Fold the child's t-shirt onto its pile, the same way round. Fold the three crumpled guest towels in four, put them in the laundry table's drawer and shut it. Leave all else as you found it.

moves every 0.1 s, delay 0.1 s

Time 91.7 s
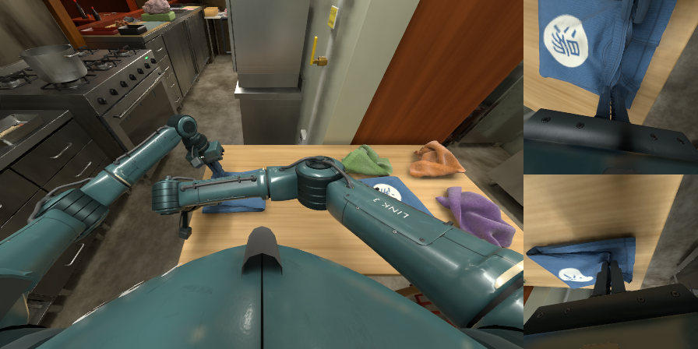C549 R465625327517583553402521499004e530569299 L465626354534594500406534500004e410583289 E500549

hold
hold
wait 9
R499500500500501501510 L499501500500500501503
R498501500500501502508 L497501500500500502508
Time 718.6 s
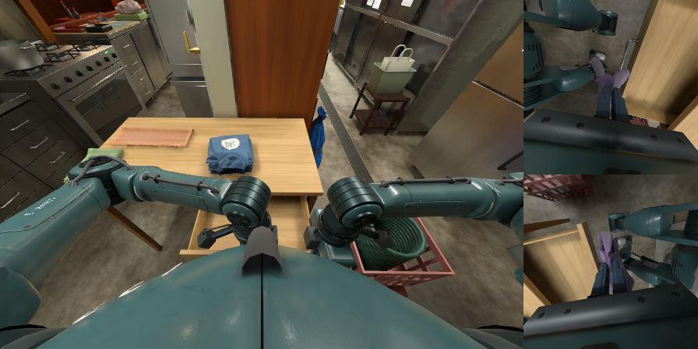C549 R534619277493599487501487401007e613568284 L501619277507599488500512599005e424575300 E500549

R500527508496499500500 L500528507496500500500
R500522516496500500500 L500522515497500500500e494511492
R500516522497500500500 L500516521497500500500
R499511527498500500500 L500512527498500500500
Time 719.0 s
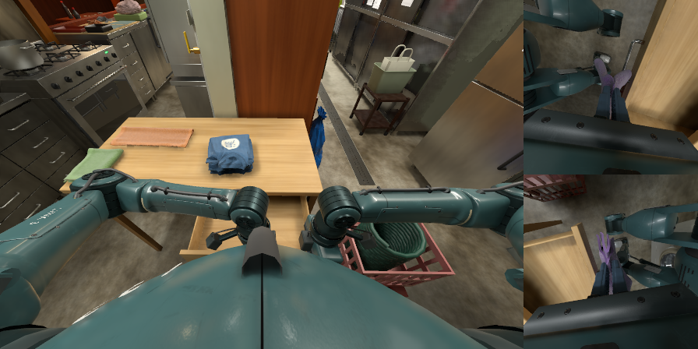C549 R534630282493598481502481402007e611570284 L501630282507598482500518598005e422579297 E500549

R499510530498500500500 L500510531498500500500
R500512530 L500512530
R500515527 L500515527
R500518523 L500517524
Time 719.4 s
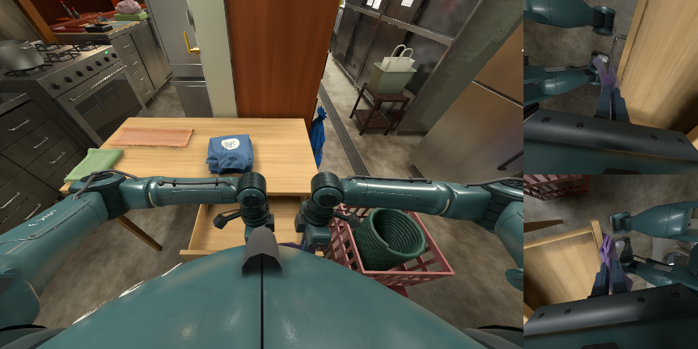C549 R534635295493598479502479402007e608571287 L501635294507598479500521598005e423579297 E500549

R500519522 L500519523
R500520522 L500520522
R500519522 L501519522
R500518523503500500500 L500518523502500500500
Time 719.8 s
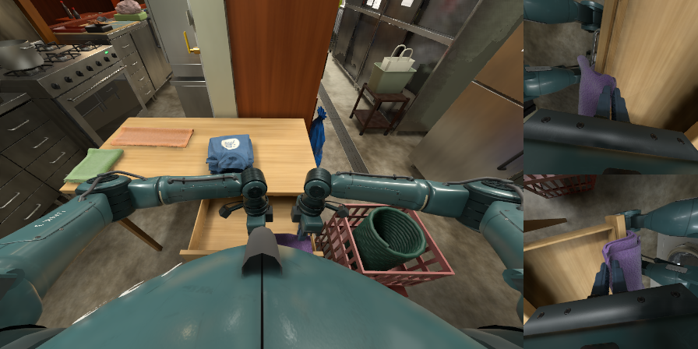C549 R534644305493597479502479402007e604574289 L501644305507598479500521598005e426581297 E500549

R500517524505500500500 L500517524505500499500
R500517524507500500500 L500516524507500499500
R499516523508501500500 L500515524508499500500
R499514521507501500500 L500515521508499500500
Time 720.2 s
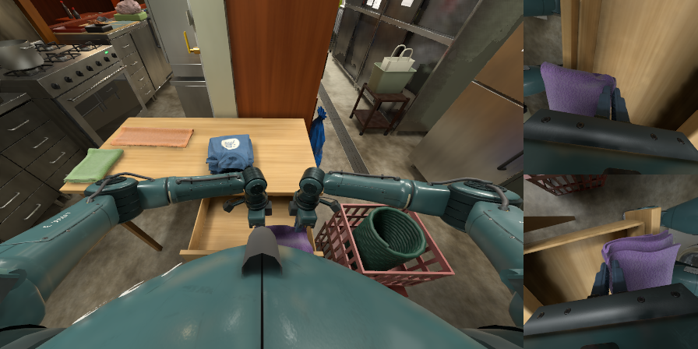C549 R534651315493599486502486401007e601577290 L501651315507599486500514599005e428582297 E500549

R500513519507500500500e496501502 L500514518507500500500
R500512516509500500500e498501501 L500513516508500500500
R500512513509501500500 L500512514509499500500
R500512511509501500500 L500511511509499500500
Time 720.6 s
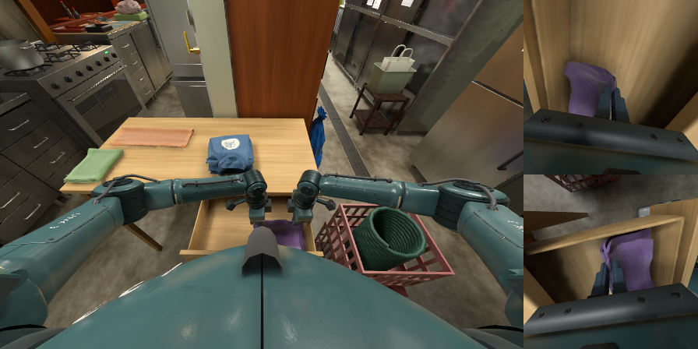C549 R533657323493600498501498400007e599578290 L500658323507600498499502600005e430584296 E500549

R500510510509501500500 L500510510509499500500
R500510508508501500500 L500510509508500500500
R500509508508500501500 L500509508508500500500
R500508507508500500500 L500508506508499500500
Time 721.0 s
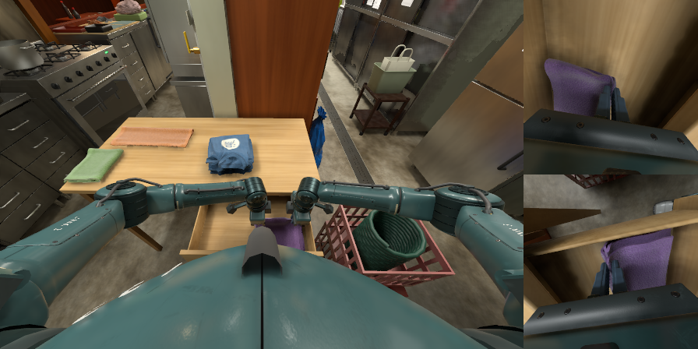C549 R533662328493599511500511401007e599580289 L500662327507599510499490599005e430585296 E500549

R500508505507501500500 L501507504507499500500
R499507503506501500500 L500506504507500500500
R500505503505500500500 L500505504506500500500
R500503502504500501500 L500504502
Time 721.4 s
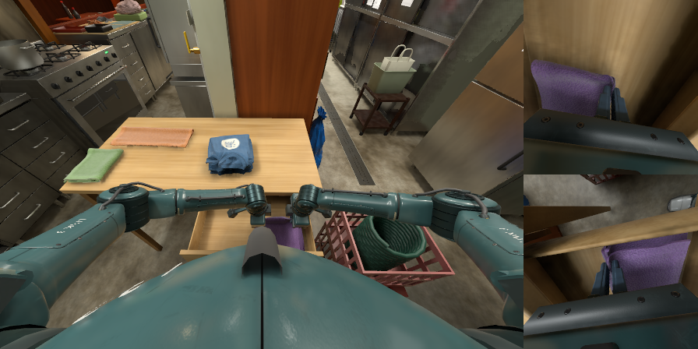C549 R533665330493598520499520402007e599582287 L501665329507598521498479598004e430587294 E500549

L500501500501500500500
R500500500
hold
hold
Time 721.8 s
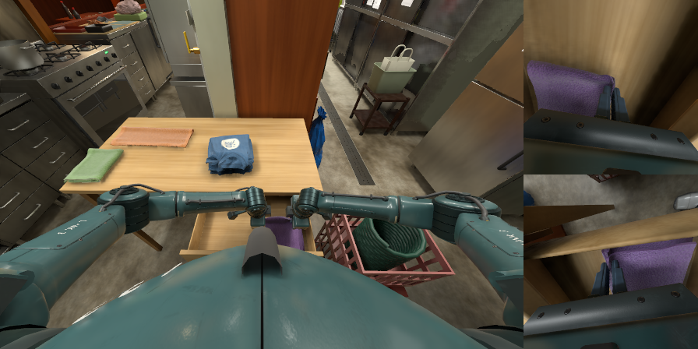C549 R533666330493597523499523403007e599582287 L501666330507597522498478597004e430587294 E500549

hold
hold
R500500501
hold
R500500501
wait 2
R500500500500500499503 L500501500500500500510
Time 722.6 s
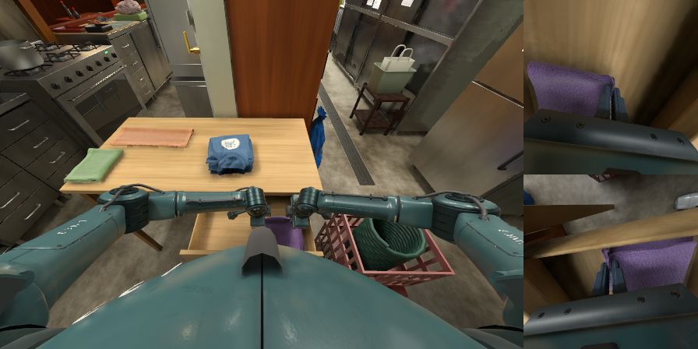C549 R533666330493597523499523403007e599582287 L501666330507597522498478597004e430587294 E500549

R500500501 L500501501500500500506
R500500501500500500500
hold
L500500500501500500497
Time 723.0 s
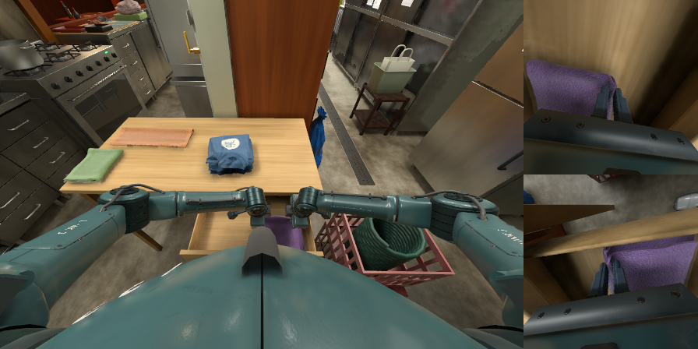C549 R533666331493597523499523403010e599582287 L501666330507597522498478597011e430587294 E500549

hold
R501500500500500500510 L500500500500500500513
hold
L500500501
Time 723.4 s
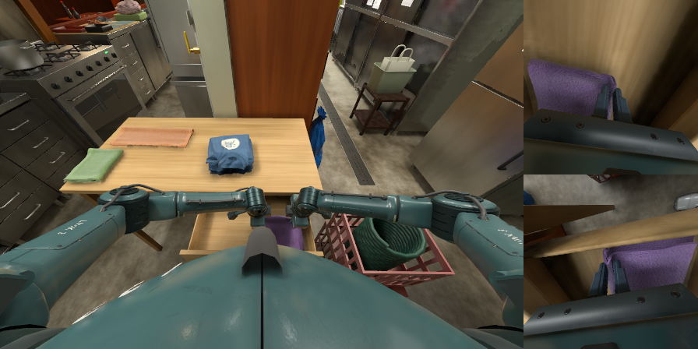C549 R533666331493597523499523403021e599582287 L501666330507597523498477597019e430587294 E500549

hold
R499500501500500500510 L500500500500500500510
Le500497502
L500500501
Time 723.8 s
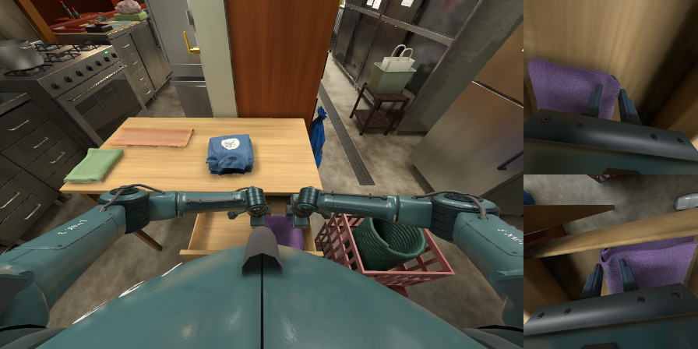C549 R533666331493597523499523403030e598582287 L500666330506597523498477597030e430587295 E500549

hold
hold
hold
hold
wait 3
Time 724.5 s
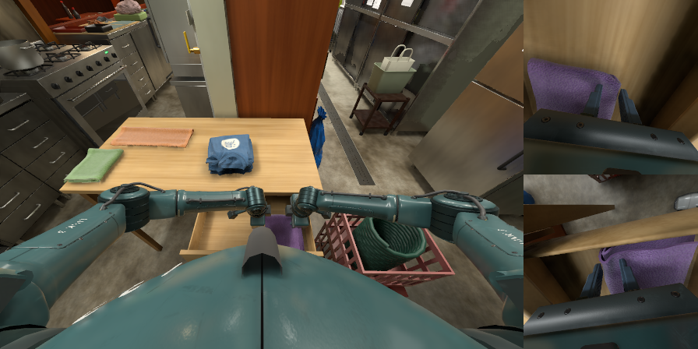C549 R533666331493597523499523403030e598582287 L501666330507597523498477597030e430586295 E500549

hold
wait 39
R500500500500500500510 L500500500500500500510
R500500501
hold
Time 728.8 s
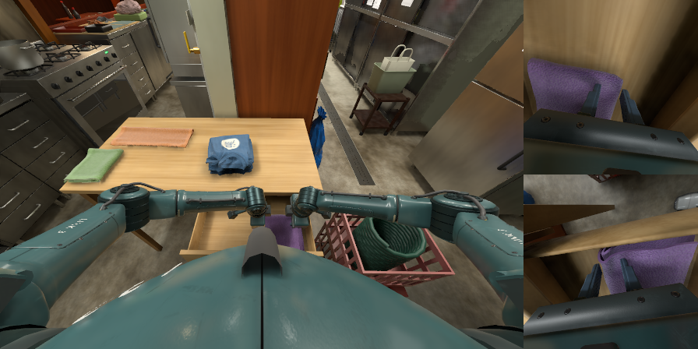C549 R533666331493597523499523403040e598582287 L501666330507597523498477597040e430586295 E500549

hold
R500500500
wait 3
R500496500 L500496500
R500489500 L500489500
R501482500 L500482501
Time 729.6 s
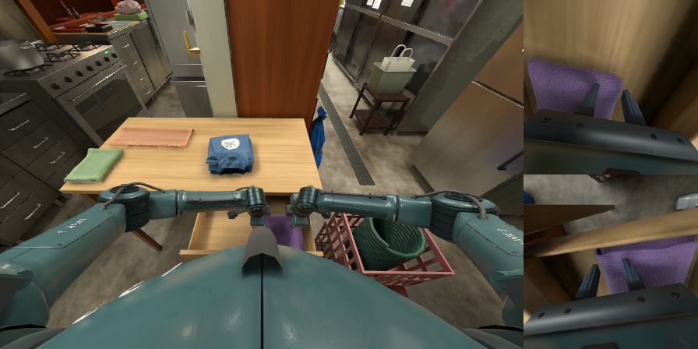C549 R533664331493597523499523403040e599581288 L501665330507597523498477597040e430586295 E500549

R500478500 L499477500
R500475500 L499475499
R500473499 L500473499
R500472498e507485504 L500472498
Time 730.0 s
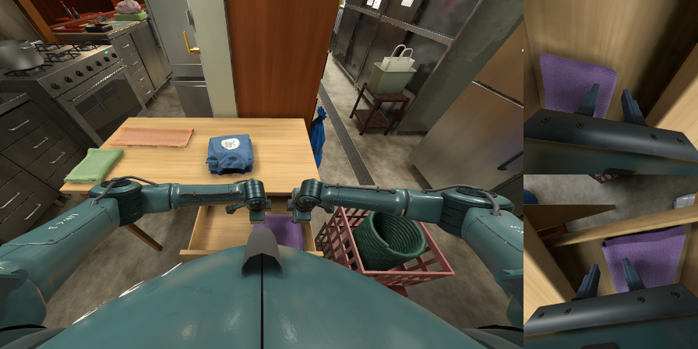C549 R533654331493597523499523403040e602577288 L500654330507597523498477597040e427581297 E500549

R500471496 L500471496
R500471494 L500471493
R500471492 L500472492
R500474491 L500474491e496487505
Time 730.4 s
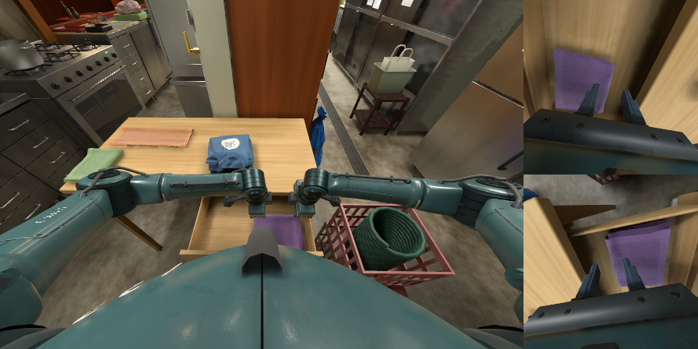C549 R533641329493597523499523403040e606571289 L500641328507597523498477597040e424577299 E500549

R499476491 L500475491
R500478492 L500478491
R500481493 L500482492
R500488494 L500488494
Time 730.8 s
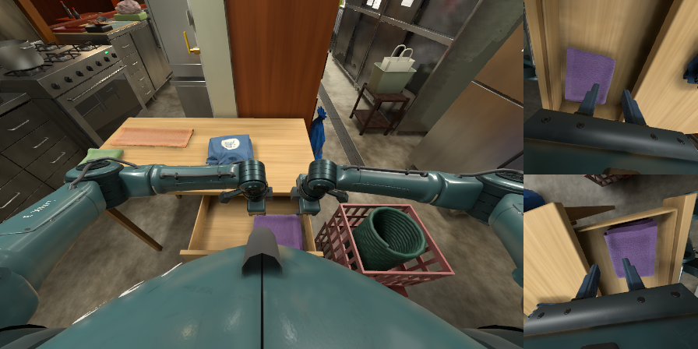C549 R533631325493597523499523403040e608567289 L501631324507597523498477597040e423572301 E500549

R500495497
R500499500 L500499500
hold
hold
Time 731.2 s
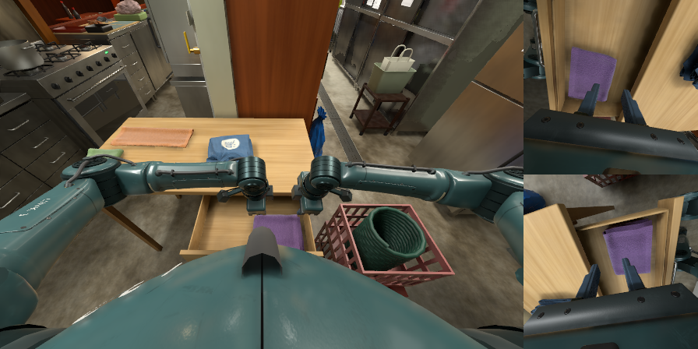C549 R533628324493597523499523403040e608567289 L500628323507597523498477597040e423572301 E500549

R496498502500497500500 L497498497499496500500
R493496505499493499500 L493496494499493500500
R491495507499491499500 L490495493500491500500
R489495508500490499500 L490495492500490500500
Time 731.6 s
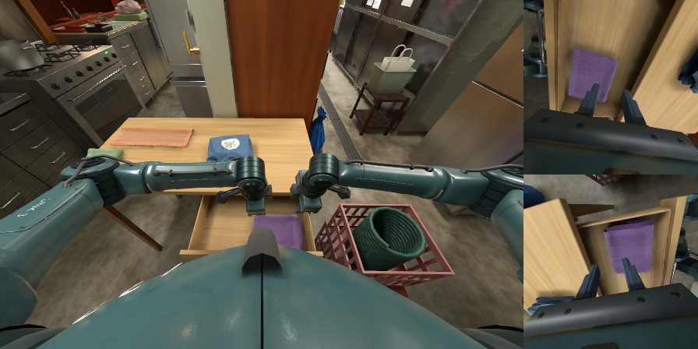C549 R531627325492597521506522403040e606566291 L498627321505597523491478597040e421572300 E500549

R488495508500488499500 L490494491499489499500
R487494508499487499500 L489494490499488499503
R486494509499487499500 L488494490499487500500
R485494509500487499503 L488494490499487500500
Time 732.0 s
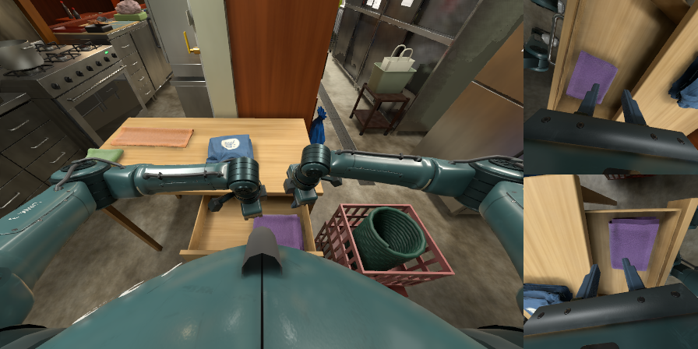C549 R526625329490598519524521405040e601564295 L494625317502597522473479594043e418573298 E500549

R485494509500486499500 L488494489498486500500
R484494509499485499500 L488494489498485500500
R482494508499484499500 L489494490499484500500
R481495507499484499500 L489495490499484500500
